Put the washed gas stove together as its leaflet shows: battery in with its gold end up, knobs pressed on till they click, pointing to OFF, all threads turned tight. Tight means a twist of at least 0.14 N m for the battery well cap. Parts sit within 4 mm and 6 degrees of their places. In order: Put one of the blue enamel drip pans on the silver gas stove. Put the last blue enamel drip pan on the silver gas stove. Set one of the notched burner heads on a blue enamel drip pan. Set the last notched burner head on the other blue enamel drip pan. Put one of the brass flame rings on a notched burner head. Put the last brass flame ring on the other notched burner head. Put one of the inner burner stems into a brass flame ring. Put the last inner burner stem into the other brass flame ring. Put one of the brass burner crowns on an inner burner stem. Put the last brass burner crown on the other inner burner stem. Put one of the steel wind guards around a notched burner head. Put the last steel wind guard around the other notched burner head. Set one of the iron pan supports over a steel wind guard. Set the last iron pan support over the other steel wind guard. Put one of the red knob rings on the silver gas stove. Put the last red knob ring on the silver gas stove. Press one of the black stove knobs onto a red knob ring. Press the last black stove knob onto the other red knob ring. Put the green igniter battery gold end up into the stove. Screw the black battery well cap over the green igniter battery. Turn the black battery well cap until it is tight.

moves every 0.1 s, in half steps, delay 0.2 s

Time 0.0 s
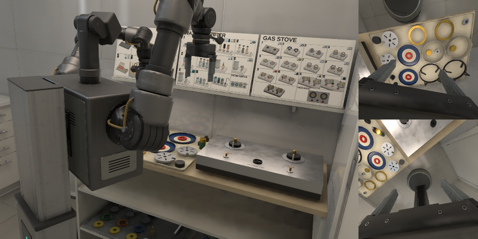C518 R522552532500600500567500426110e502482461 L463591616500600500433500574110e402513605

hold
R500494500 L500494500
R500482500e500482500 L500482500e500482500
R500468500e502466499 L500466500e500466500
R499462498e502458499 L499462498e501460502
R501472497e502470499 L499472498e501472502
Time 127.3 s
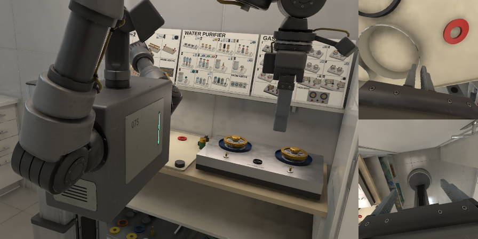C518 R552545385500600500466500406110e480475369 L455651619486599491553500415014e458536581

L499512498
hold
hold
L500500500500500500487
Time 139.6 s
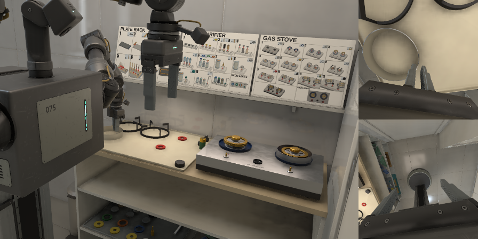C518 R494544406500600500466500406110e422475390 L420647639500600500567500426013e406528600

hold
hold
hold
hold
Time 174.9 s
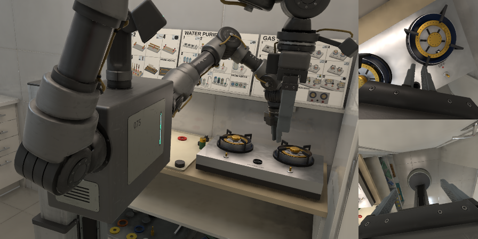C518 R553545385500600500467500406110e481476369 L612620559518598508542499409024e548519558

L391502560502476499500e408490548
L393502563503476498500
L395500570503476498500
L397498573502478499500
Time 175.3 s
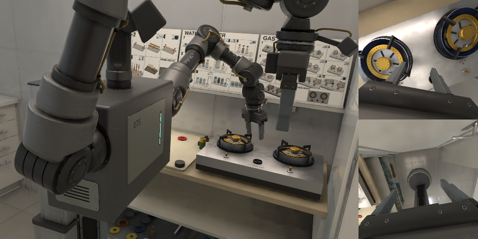C518 R553545386500600500467500406110e481476369 L591620570519598511555499417065e529518570

L398498579502478499500
L401500580503478501500
L405500582504478500500
L408502585503478498500
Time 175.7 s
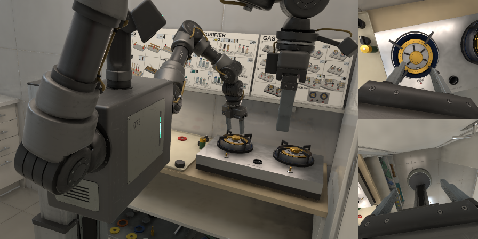C518 R553545386500600500467500406110e481476369 L571620584518597515567499426065e511514575

L410506588503478498500
L418516586502480499500
L429526580502482499500
L442546567502484499500
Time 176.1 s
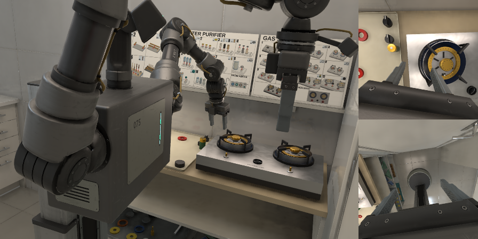C518 R553545385500600500467500406110e481476369 L553621600517597520577499436065e497512576

L451568559504486500500
L449578563503486501500
L443566576503484501500
L433548591503482498500
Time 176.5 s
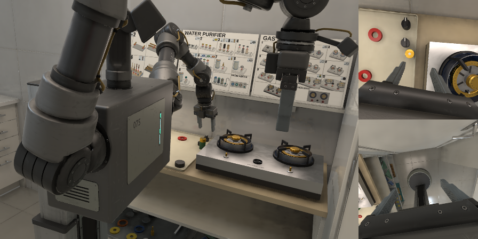C518 R553545386500600500467500406110e481476369 L542631613515596522583500445065e491517579

L430532597503482498500
L431528599503482498500
L434532600504482500500
L440542594504482500500
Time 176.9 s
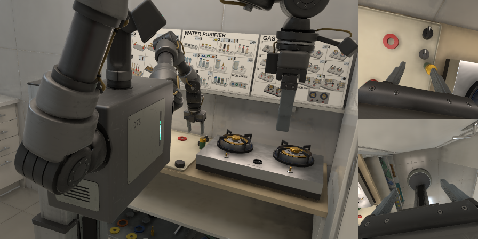C518 R553545386500600500467500406110e481476369 L529640630513596525589500455065e489526583

L445552591504484500500
L457548577502486499500
L468532559502490499500
L481512535502494499500
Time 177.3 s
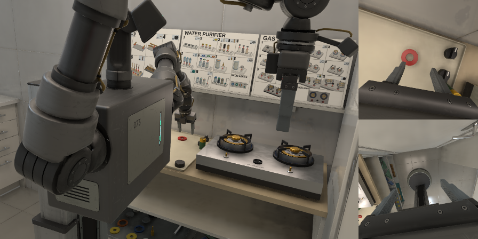C518 R553545386500600500467500406110e481476369 L517649648511595528594500465065e488536587

L490500515503496501500
hold
hold
hold
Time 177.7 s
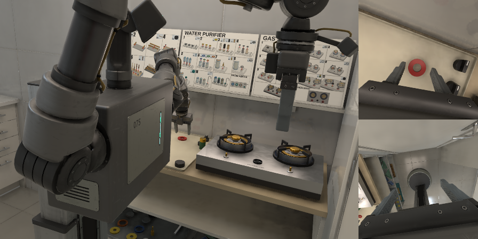C518 R553545386500600500467500406110e481476369 L514651655510595530595500469065e489543589

hold
hold
L499500498
L499502498
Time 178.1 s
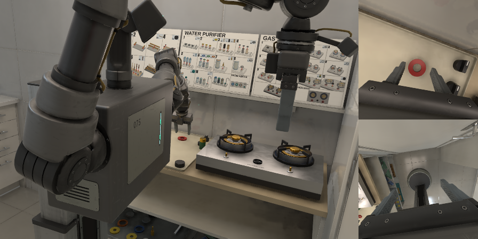C518 R553545386500600500467500406110e481476369 L514652655509595530595500469065e490543589

hold
hold
hold
hold
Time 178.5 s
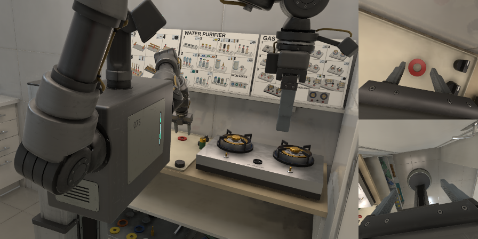C518 R553545386500600500467500406110e481476369 L514652655509595530595500469065e490543589

L500514500
L501530502
L501538502
L501536502
L500522500
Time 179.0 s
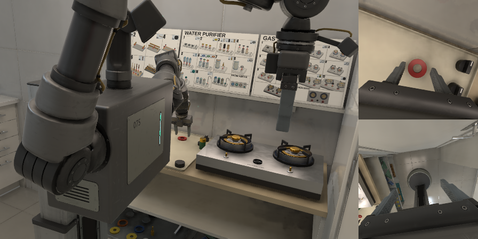C518 R553545385500600500467500406110e481476369 L514655655510595530595500469065e490545590

hold
hold
L499498498500500500479
hold
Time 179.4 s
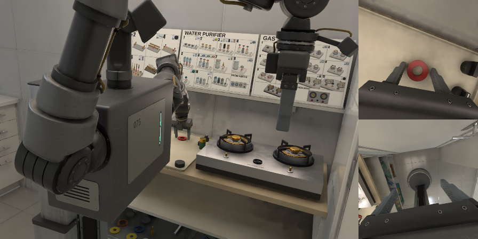C518 R553545386500600500467500406110e481476369 L514659655509595530595500469065e491549590

hold
hold
L499498498500500500490
L500484496500502500490
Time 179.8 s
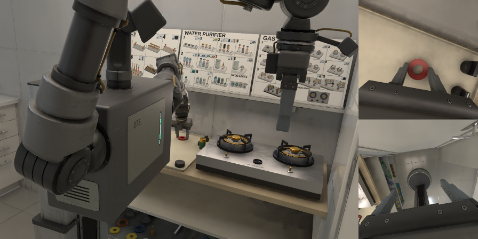C518 R553545386500600500467500406110e481476369 L514659655509595530595500469050e491549590

L503468489500502500490
L506450464500504500500
L514442434500506500500
L520442409500508500500
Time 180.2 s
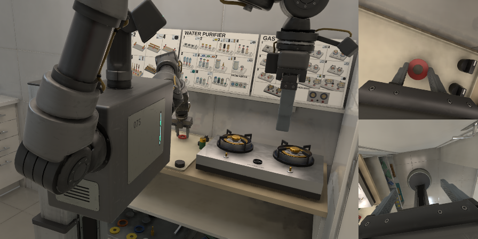C518 R553545386500600500467500406110e481476369 L514655654510595530595500468049e491546590

L526446396499510498500
L531448391497512499500e474430471
L536448392498512501500
L542446394498512501500
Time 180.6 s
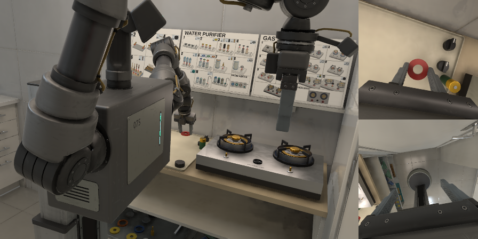C518 R553545385500600500467500406110e481476369 L518645636512595530593500463049e486531585

L543446396500512500500
L547444395499512498500
L552444399497514499500
L557444404497514499500
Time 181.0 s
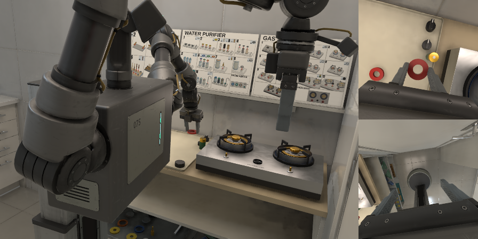C518 R553545386500600500467500406110e481476369 L526634616514595529590501456049e484519579

L559446407498514501500
L567452409500514500500
L572462410500516500500
L581478410500516500500
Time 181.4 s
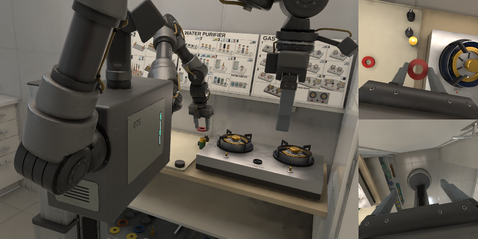C518 R553545386500600500467500406110e481476369 L538623598516595527585500448049e487509573

L585492412498516501500
L592498415497518499500
L594500416497518499500
L597500421499518498500
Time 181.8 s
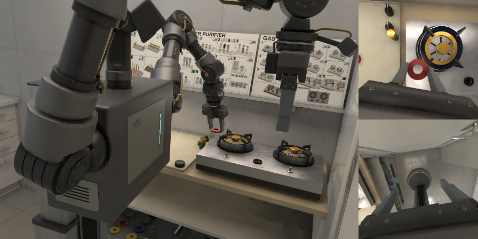C518 R553545386500600500467500406110e481476369 L553619581518595525579501439049e499505570

L600500422500518500500
L602500425500518500500
L602502425500518500500e595514469
L603504427499518498500e593512461
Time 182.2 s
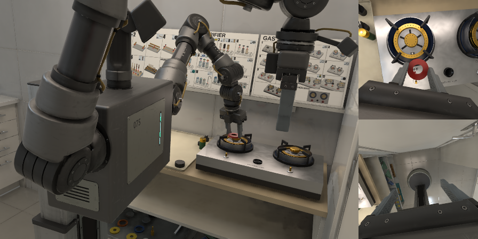C518 R553545386500600500467500406110e481476369 L575619564521595522570501429049e521509568

L602508425499518498500e592514455
L602512425499520498500e590516449
L598516426499520498500
L597518424499518498500
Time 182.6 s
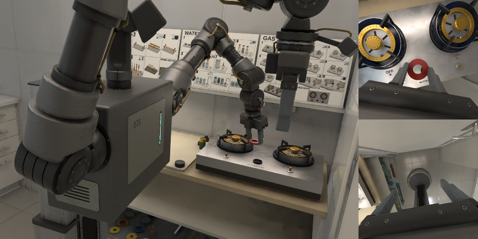C518 R553545386500600500467500406110e481475369 L593620552523595519562501422049e535511562

L592518420499518498500
L590518416499518498500
L582516419501516497500e566528440
L563512434501512497500e549528457
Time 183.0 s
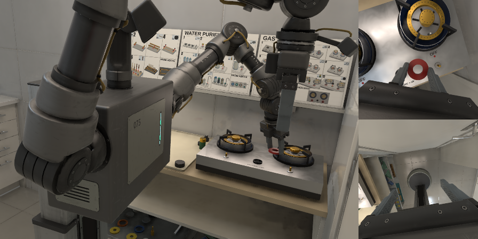C518 R553545386500600500467500406110e481476369 L611624537526595516552500415049e552514550

L541508455499508498500e530526480
L518502480e513514495
L506500494500502500500e504506500
hold
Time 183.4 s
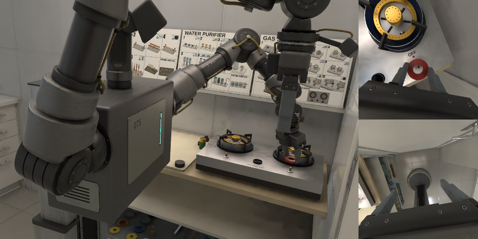C518 R554545385500600500467500406110e481476369 L622627526527595514546500411049e563519540

hold
hold
hold
L498514501500500500504
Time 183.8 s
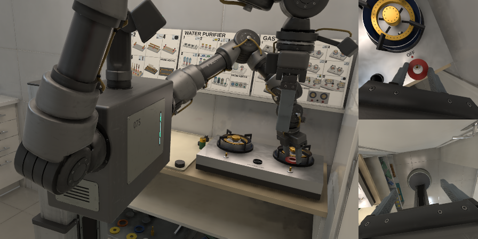C518 R553545386500600500467500406110e481476369 L623627525527595514545500411049e563520540

L497532499
L497550499
L499556498
L500546500
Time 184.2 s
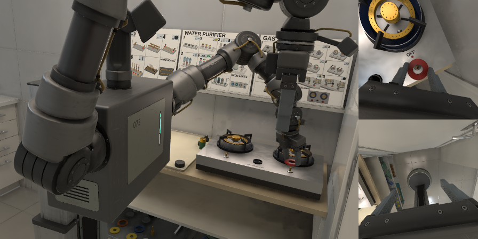C518 R553545386500600500467500406110e481476369 L622631525527595514545501411049e565522540

L500532500
L498514501
hold
hold
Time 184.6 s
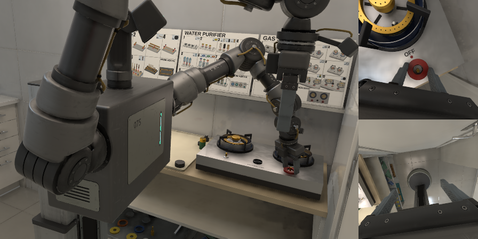C518 R553545386500600500467500406110e481476369 L622639525527595514545501411049e568527539

hold
L500496500
L500488500
L500482500
L500482500
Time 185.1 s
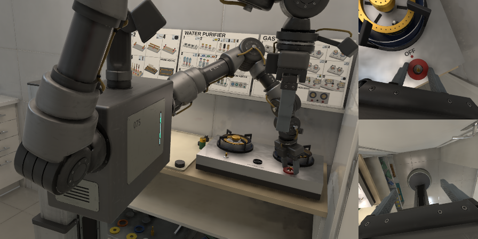C518 R553545386500600500467500406110e481476369 L622639525527595514545500411049e568527539

L500488500
hold
L500498500
hold
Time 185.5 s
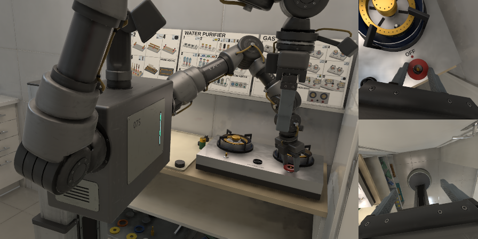C518 R553545386500600500467500406110e481476369 L622636525527595514545500411049e567525540

hold
L499506498
L499514498
L500518500
L500516500
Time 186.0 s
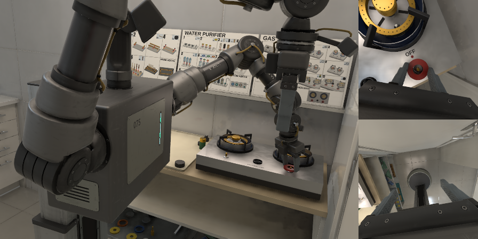C518 R553545386500600500467500406110e481476369 L622636525527595514545500411049e567525540

L500510500
hold
hold
hold
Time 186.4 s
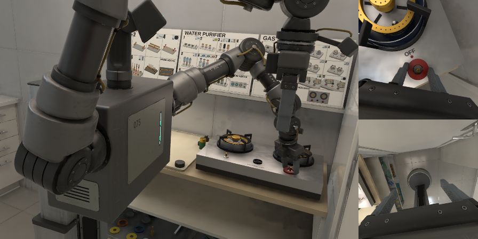C518 R553545386500600500467500406110e481476369 L622639525527595515545501411049e568527539

L500502500500500500514
hold
hold
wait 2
L500498500
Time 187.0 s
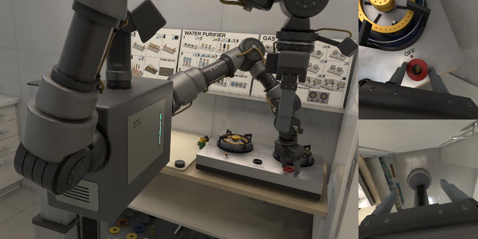C518 R553545386500600500467500406110e481476369 L622639525527595515545501411063e568527539

L500494500
L500482500
L497466502
L491448512498502501500
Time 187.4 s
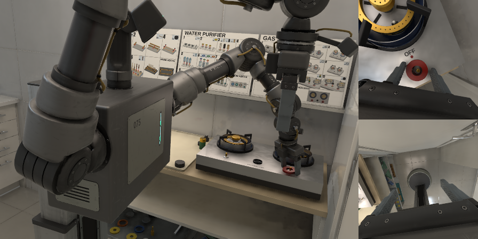C518 R553545386500600500467500406110e481476369 L622639525527595515545501411063e568527539

L480438528498504501500
L459444557499506503500
L440458580499508505500
L428470594497510507500
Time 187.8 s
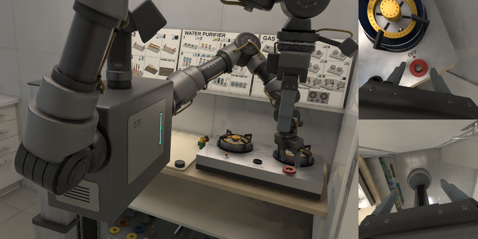C518 R553545385500600500467500406110e481476369 L621630528527595514544500410063e563522543

L424474596497512507500
L422476595499512505500
L420476592499512505500
L416482590500512507500e400496559
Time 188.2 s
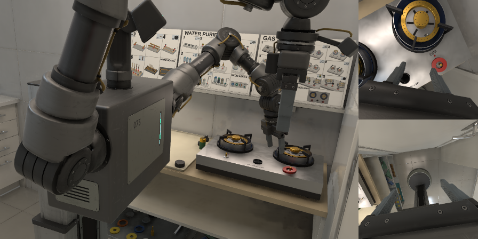C518 R553545386500600500467500406110e481476369 L608623544525596510538500408063e546519560

L413492589500512507500e404490543
L410498591500512507500e409484531
L408500587498512508500
L404498585500514507500
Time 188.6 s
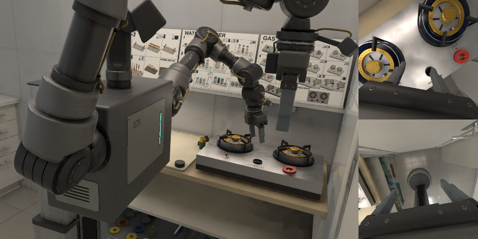C518 R553545386500600500467500406110e481476369 L592620561522597507530500405063e526519573

L402500582500514507500
L398500579500512507500
L399500576500512507500
L395500574500512507500
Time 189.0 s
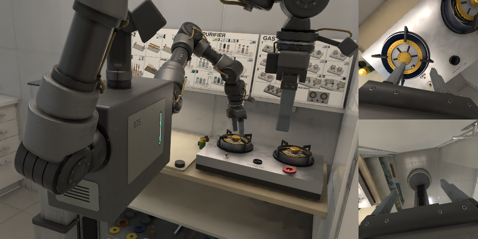C518 R553545386500600500467500406110e481476369 L574620578519598504521500402063e509516576

L395502570500514507500
L394514565500514507500
L394528561500512507500
L397542554501512509500
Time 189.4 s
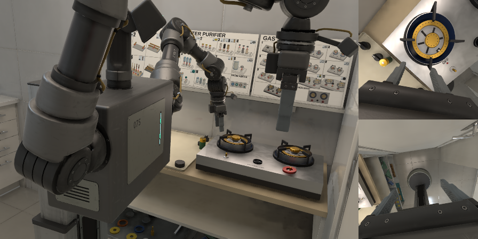C518 R553545386500600500467500406110e481476369 L551620593514599502512500401063e493512575

L396550552501512509500
L398554547500512507500
L396556543500512507500
L395554542501512506500
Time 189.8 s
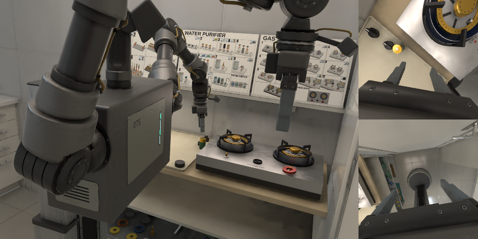C518 R553545386500600500467500406110e481476369 L533627603510600501504500400063e488514577

L391554539501512506500
L389554536501512506500
L392554534501512506500
L392554529501512506500
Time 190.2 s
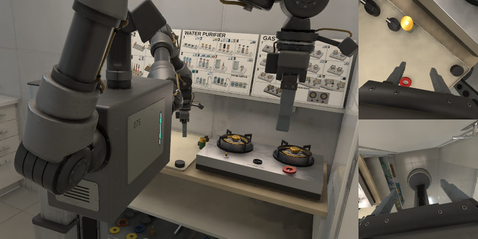C518 R553545386500600500467500406110e481476369 L510640612505600500495500400063e481520580

L399550525501510506500e469540514
L418540519501508506500
L444526512
L473512505501502502500
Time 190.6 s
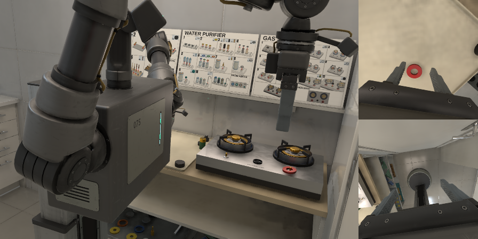C518 R553545386500600500467500406110e481476369 L492649616502600500488500401063e477526582

L491504501
hold
hold
hold
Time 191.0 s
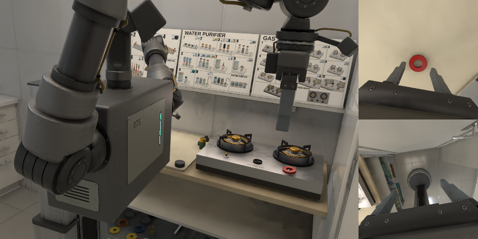C518 R553545386500600500467500406110e481476369 L484652618500600500486500401063e475529583

L500516500
L500532500
L500540500
L500536500
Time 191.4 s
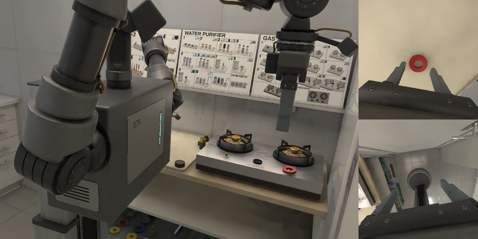C518 R553545386500600500467500406110e481476369 L484654618500600500486500401063e475530583

L500522500
hold
hold
L500498500500500500480
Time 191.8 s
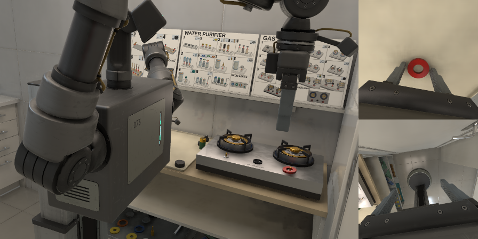C518 R553545386500600500467500406110e481476369 L484660618500600500486500401063e475535585

L500500500
hold
hold
L500498500500500500490
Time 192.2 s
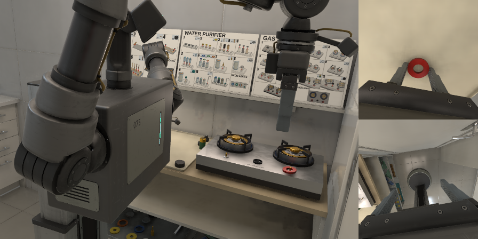C518 R553545386500600500467500406110e481476369 L484660618500600500486500401052e475535585

L502486499500500500490
L504470495500500500490
L516452484500502500500
L533442469500504500500
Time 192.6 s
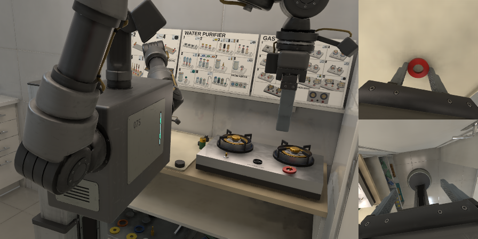C518 R553545386500600500467500406110e481476369 L485658618500600500486500401052e476533585

L555444451500506500500
L572452436500508500500e520448479
L583458428500508500500e524456481
L584460427500508500500
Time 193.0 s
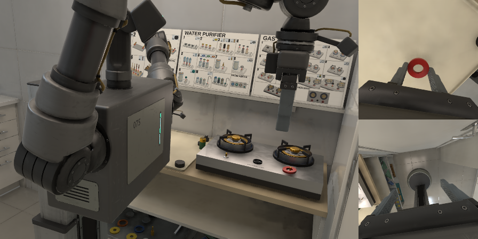C518 R553545386500600500467500406110e481476369 L492648611500600501483501401052e478525582

L584458427497508499500
L582460426497508499500
L583458425500508500500
L583460425500508500500
